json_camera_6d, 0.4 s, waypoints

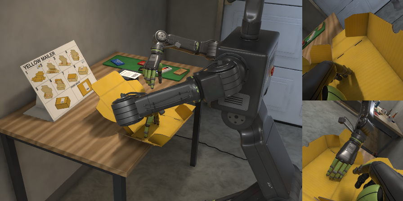R 23 -87 1592, 6 93 37, -43 36 -83, 65, tips 21 12 128, 22 107 124, 4 76 123, -12 62 118, -24 46 99. L 2 131 1508, 0 86 50, -44 45 -78, 96, tips 15 10 123, 21 -105 125, 4 -107 125, -13 -107 122, -28 -103 103. Base. Camera 1655, 1 -88 -48
{"right": {"position": [0.023, -0.087, 1.592], "rotation": [0.902, 0.111, -0.416, -0.427, 0.363, -0.829], "gripper": 0.065, "thumb": [0.021, 0.012, 0.128], "index": [0.022, 0.107, 0.124], "middle": [0.004, 0.076, 0.123], "ring": [-0.012, 0.062, 0.118], "little": [-0.024, 0.046, 0.099]}, "left": {"position": [0.002, 0.131, 1.508], "rotation": [0.899, 0.222, -0.378, -0.438, 0.452, -0.777], "gripper": 0.096, "thumb": [0.015, 0.010, 0.123], "index": [0.021, -0.105, 0.125], "middle": [0.004, -0.107, 0.125], "ring": [-0.013, -0.107, 0.122], "little": [-0.028, -0.103, 0.103]}, "base": [0.000, 0.000, 0.000]}

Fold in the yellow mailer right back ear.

{"right": {"position": [0.023, -0.086, 1.593], "rotation": [0.902, 0.110, -0.417, -0.427, 0.363, -0.828], "gripper": 0.096, "thumb": [0.015, -0.012, 0.123], "index": [0.022, 0.106, 0.124], "middle": [0.004, 0.106, 0.125], "ring": [-0.013, 0.107, 0.122], "little": [-0.028, 0.104, 0.102]}, "left": {"position": [0.002, 0.141, 1.509], "rotation": [0.898, 0.214, -0.384, -0.440, 0.440, -0.783], "gripper": 0.086, "thumb": [0.014, 0.006, 0.124], "index": [0.021, -0.105, 0.124], "middle": [0.004, -0.102, 0.127], "ring": [-0.013, -0.107, 0.122], "little": [-0.028, -0.104, 0.102]}, "base": [0.000, 0.000, 0.000]}
